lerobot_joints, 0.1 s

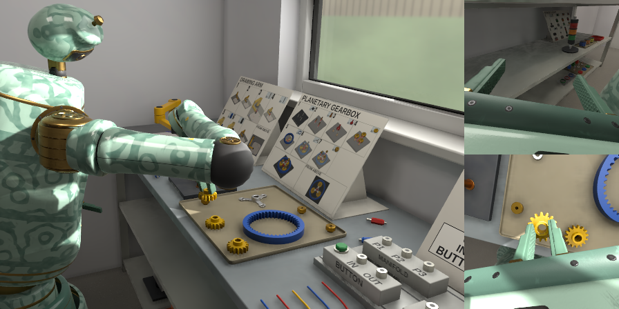R joints 102 43 -85 131 -142 104 32, 476 -122 841, 30 13 -95, 40 -92 0, 21. L joints -33 20 20 88 164 -89 59, 232 309 607, 69 -72 -7, -71 -66 -25, 110. Torso joints 164. Base. Camera 24 -1100 1276, 45 84 -30, 88 -47 1
{"right_j1.pos": 102.4, "right_j2.pos": 43.2, "right_j3.pos": -84.8, "right_j4.pos": 131.5, "right_j5.pos": -141.5, "right_j6.pos": 103.6, "right_j7.pos": 32.3, "right_grip.pos": 20, "left_j1.pos": -32.9, "left_j2.pos": 19.7, "left_j3.pos": 19.6, "left_j4.pos": 87.9, "left_j5.pos": 163.8, "left_j6.pos": -89.2, "left_j7.pos": 58.8, "left_grip.pos": 100, "t1.pos": 163.6, "forward.pos": 0.0, "left.pos": 0.0, "turn_left.pos": 0.0}

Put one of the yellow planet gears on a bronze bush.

{"right_j1.pos": 106.4, "right_j2.pos": 39.0, "right_j3.pos": -82.6, "right_j4.pos": 128.5, "right_j5.pos": -138.0, "right_j6.pos": 107.0, "right_j7.pos": 31.4, "right_grip.pos": 0, "left_j1.pos": -32.9, "left_j2.pos": 19.7, "left_j3.pos": 19.6, "left_j4.pos": 87.9, "left_j5.pos": 163.8, "left_j6.pos": -89.2, "left_j7.pos": 58.8, "left_grip.pos": 100, "t1.pos": 163.6, "forward.pos": 0.1, "left.pos": -0.2, "turn_left.pos": 0.0}
